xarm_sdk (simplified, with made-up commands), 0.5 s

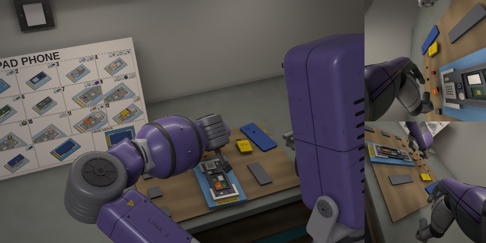R 442 -202 45, 0 0 -100, 86 52 0, 26, tips 16 18 106, 16 76 107, 6 43 74, -10 41 66. L 579 22 43, 50 22 -84, -41 91 -1, 11, tips 18 -28 106, 18 -66 108, 6 -43 74, -10 -40 66. Base. Camera -103 397 761, 71 -32 -63, -41 -91 0
right.set_servo_cartesian([442.3, -201.7, 44.7, -179.9, 0.1, 121.2])
right.set_gripper_position(231)
right.move_thumb(16.2, 18.3, 106.4)
right.move_index(16.2, 75.6, 107.3)
right.move_middle(6.0, 43.1, 74.2)
right.move_ring(-9.8, 40.5, 66.1)
left.set_servo_cartesian([578.7, 21.5, 43.4, -179.4, 33.1, -155.2])
left.set_gripper_position(100)
left.move_thumb(17.7, -28.4, 106.2)
left.move_index(17.9, -66.1, 108.3)
left.move_middle(6.2, -43.3, 73.7)
left.move_ring(-9.9, -40.1, 66.2)
base.move(0.0, 0.0, 0.0)

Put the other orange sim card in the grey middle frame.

right.set_servo_cartesian([442.3, -201.9, 44.5, -179.9, 0.1, 121.2])
right.set_gripper_position(229)
right.move_thumb(16.3, 18.7, 106.0)
right.move_index(16.3, 75.4, 107.3)
right.move_middle(6.0, 43.1, 74.1)
right.move_ring(-9.8, 39.9, 66.7)
left.set_servo_cartesian([592.2, 20.6, 22.7, -179.0, 33.0, -167.6])
left.set_gripper_position(99)
left.move_middle(6.2, -43.3, 73.8)
left.move_ring(-9.9, -40.1, 66.3)
base.move(-0.1, -0.1, 0.0)
